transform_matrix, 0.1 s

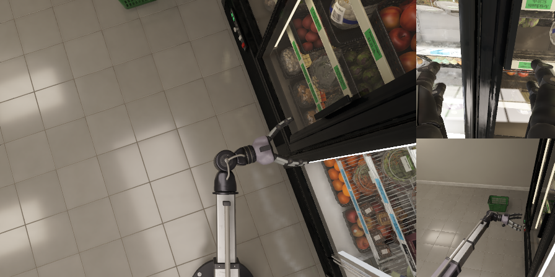R 226 -890 1199, -74 -66 -8, 67 -74 -8, 126, tips 18 -74 147, 18 74 147, -18 74 147, -18 -74 147. Camera 434 -648 2219, 6 -12 -99, -90 -44 0
matrix: 0.008 0.667 -0.745 0.226 0.115 -0.740 -0.662 -0.890 -0.993 -0.080 -0.083 1.199; gripper: 0.126; thumb: 0.018 -0.074 0.147; index: 0.018 0.074 0.147; middle: -0.018 0.074 0.147; ring: -0.018 -0.074 0.147

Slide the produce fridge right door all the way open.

matrix: 0.001 0.647 -0.762 0.184 0.013 -0.762 -0.647 -0.923 -1.000 -0.009 -0.010 1.216
